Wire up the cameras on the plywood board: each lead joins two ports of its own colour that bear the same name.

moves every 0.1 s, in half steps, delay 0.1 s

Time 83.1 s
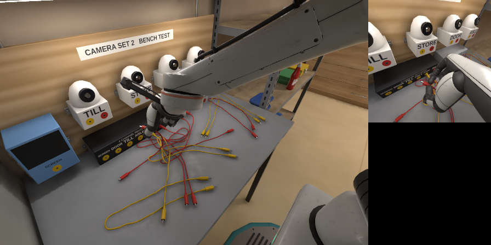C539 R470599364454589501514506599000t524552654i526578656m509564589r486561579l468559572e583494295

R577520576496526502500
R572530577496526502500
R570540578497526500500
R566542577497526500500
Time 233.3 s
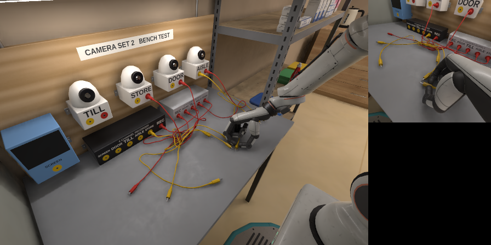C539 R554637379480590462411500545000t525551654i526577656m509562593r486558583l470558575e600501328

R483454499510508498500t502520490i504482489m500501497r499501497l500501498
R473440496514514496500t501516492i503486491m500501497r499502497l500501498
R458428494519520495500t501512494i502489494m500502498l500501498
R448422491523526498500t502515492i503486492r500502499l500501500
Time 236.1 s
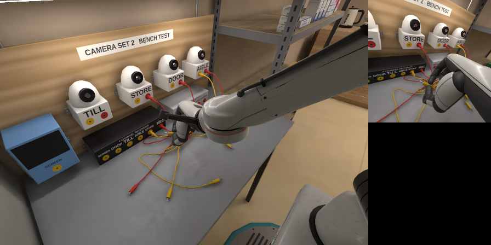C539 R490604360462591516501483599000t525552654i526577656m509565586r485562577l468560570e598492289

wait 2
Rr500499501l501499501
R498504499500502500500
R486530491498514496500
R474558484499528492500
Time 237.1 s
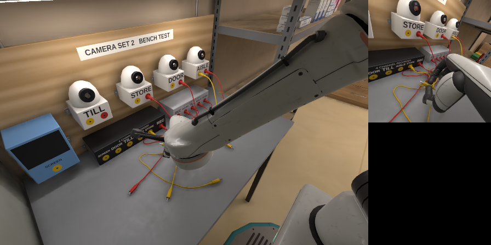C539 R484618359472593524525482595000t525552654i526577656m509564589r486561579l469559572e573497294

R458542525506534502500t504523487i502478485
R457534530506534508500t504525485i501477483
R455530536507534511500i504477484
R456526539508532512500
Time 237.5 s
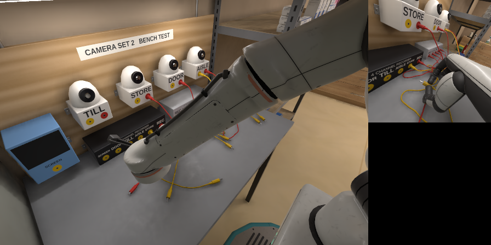C539 R474627365478591535549479585000t525552654i526577656m509564589r486561579l469559572e551508298

R453520542507528514500
R455512543507524514500
R474504528505514509500
R492500509502504504500
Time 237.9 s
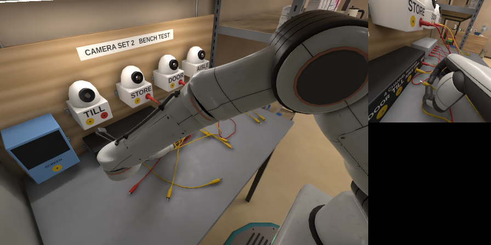C539 R464632374480587544569480570000t525552654i527577656m509564589r486561579l469559572e537521302

hold
Rt504521488i504480487m500501499r500501499
Rt504517491i503484490m500501497r500502498l500501498
Rt503513493i502488493m500501497
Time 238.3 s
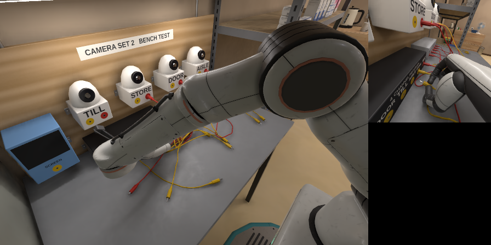C539 R462632376479587545570481569000t526552654i526577656m509564589r486561579l469559572e536522303

Rt502511494i502490494m500500499r499500499l500501500
R501496498m500500502r499499500l501500501
hold
hold
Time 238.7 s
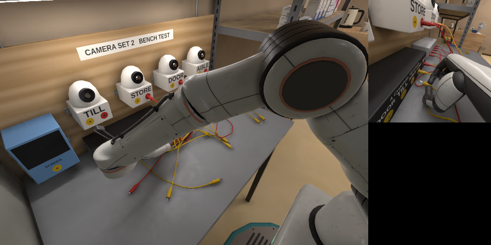C539 R462632376479587545570481569000t526551654i526577656m509565586r485562578l468561571e536522303

hold
Rm500499501r500500501l501499501
R502500501
R496502507495502496500
R491504514492502494500
R490504515492500494500t503513494i502489494
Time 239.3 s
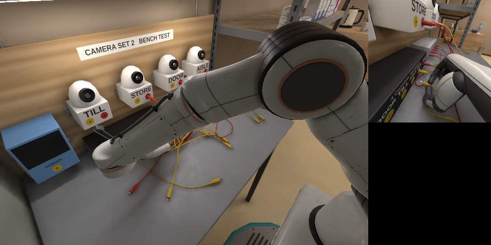C539 R462633376480587544570481569000t526551654i526577656m509564589r485561579l468559572e535523303

R491504514492500494500t503512494i502490494
R491500514
R491498511500500500500
R492498509
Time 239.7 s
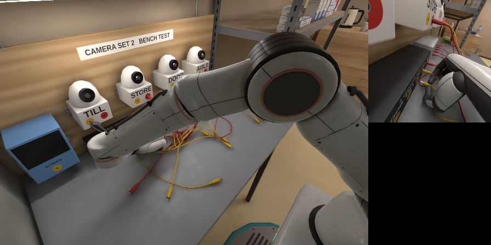C539 R460634379484590540570481569000t526551654i526577656m509564589r485562579l468559572e533527306

R495498506
hold
Rt503514493i503488493
R502498501t503517491i503485491
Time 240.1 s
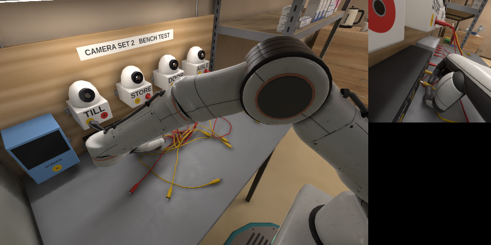C539 R458634380484590540570481569000t526551654i526577656m509564589r485562579l468559572e532528306

Rt503516492i502486492
Rt503517491i502485491
Rt504521489i504482489
R502492501498498499500t503518491i503484491m500501499r500500499
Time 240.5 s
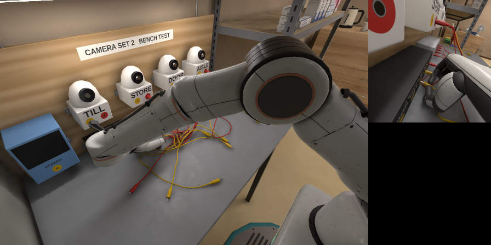C539 R458634380484590540570481569000t526551654i526577656m509564589r485562579l468559572e532528306

R502486501497496497500t503513493i502488493l500501499
R497484503497496497500t503514492i501485491l500501500
R490486502t504517491i501482488l501500500
R492494506t503515492i503486491
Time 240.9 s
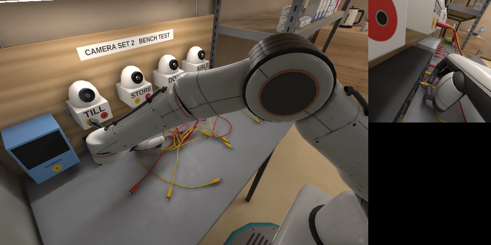C539 R458632381485591539568481571000t526552654i526578657m509565588r485561578l468560571e533527306

R490498510t503518490i503483489m500499501
R488498511t503520489i504481488
R484492510t504523487i503478485l501500501
R486494507t506524486i502474482
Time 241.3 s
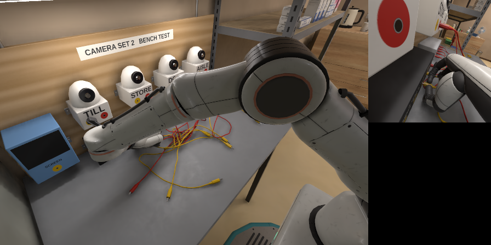C539 R456632382485591538568481571000t525553654i530579658m509564589r486561578l468560571e532529307

R492498506i505475483
hold
hold
R496498505500498500500
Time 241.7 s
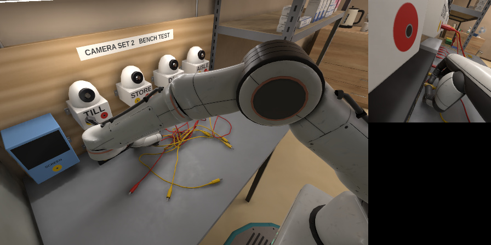C539 R455632383485591538568481571000t526552654i526579657m509564589r486561579l469560572e531529307

hold
hold
R499498502500500500500t503516491i504483490
R503498500t501504498i501496498l500500501
Rt500499500i500501500l500500501
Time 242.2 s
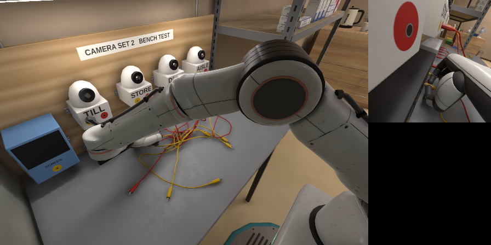C539 R455632383485591538568481571000t526552654i526579657m509564589r486561579l469560572e531529307

R503498500t500498500i500502500l501500500
R509502495502500504500t500498500i500502500l501500500
R516506490505502507500t500497500i500502500
R520506488506502505500t500494500i499508500m500499504r500499502l500499502
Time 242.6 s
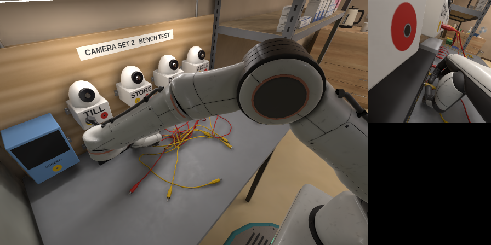C539 R455632382484591539568482571000t526551654i526581657m509564589r486561579l468560572e532528307

R517504488506500505500t499493500i499508499m500498509r500497508l501497507
R512502492t498497500i499505499m500497510r500498506l501498504
R505500497502500501500t499500500i500501500m500500509r501496506l501498507
Ri500499500m500501507r500499507l501499506
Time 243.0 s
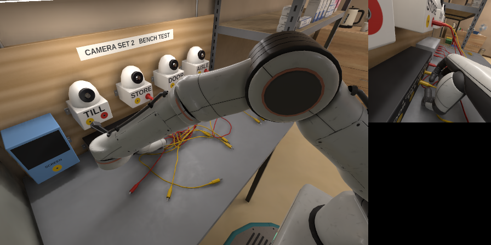C539 R458633380481588543569481570010t525544654i525589656m509561597r486559585l469557577e533526305

Rm500500503r500499506l501499506
Rt500504500i500498500m499500503r500500505
Ri501495500
Rt500504500
